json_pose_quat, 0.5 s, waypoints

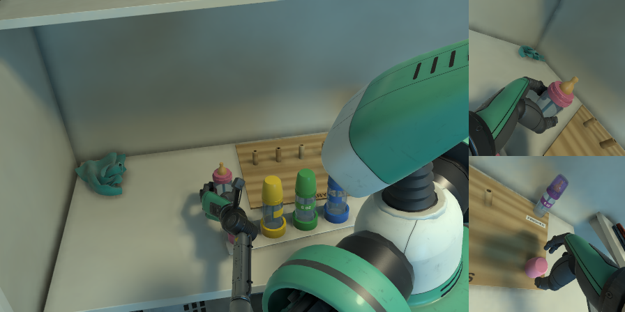R 261 -571 78, 0 -1 -100, 53 -85 1, 64, tips 14 7 124, 24 86 126, 6 86 126, -10 40 66, -21 39 59. L 591 -163 66, 40 -85 -33, -90 -43 0, 43, tips 16 -17 124, 25 -74 125, 8 -76 125, -10 -43 56, -22 -42 51. Base. Camera -126 545 883, 56 -60 -57, -76 -65 -6
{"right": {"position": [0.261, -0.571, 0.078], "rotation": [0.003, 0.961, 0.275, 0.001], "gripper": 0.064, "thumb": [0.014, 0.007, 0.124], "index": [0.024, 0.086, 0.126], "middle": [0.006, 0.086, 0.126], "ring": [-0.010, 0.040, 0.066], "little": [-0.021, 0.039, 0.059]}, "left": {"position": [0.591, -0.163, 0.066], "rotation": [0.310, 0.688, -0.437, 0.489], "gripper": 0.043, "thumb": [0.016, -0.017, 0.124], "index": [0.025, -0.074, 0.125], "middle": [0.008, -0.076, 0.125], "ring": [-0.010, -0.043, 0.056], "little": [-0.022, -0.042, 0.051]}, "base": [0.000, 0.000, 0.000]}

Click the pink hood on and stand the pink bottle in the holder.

{"right": {"position": [0.262, -0.571, 0.040], "rotation": [0.005, 0.962, 0.275, -0.001], "gripper": 0.052, "thumb": [0.015, 0.012, 0.124], "index": [0.024, 0.080, 0.126], "middle": [0.006, 0.079, 0.126]}, "left": {"position": [0.592, -0.162, 0.060], "rotation": [0.311, 0.692, -0.435, 0.484], "gripper": 0.028, "thumb": [0.020, -0.061, 0.109], "index": [0.022, -0.052, 0.119], "middle": [0.006, -0.054, 0.118], "ring": [-0.010, -0.044, 0.055]}}
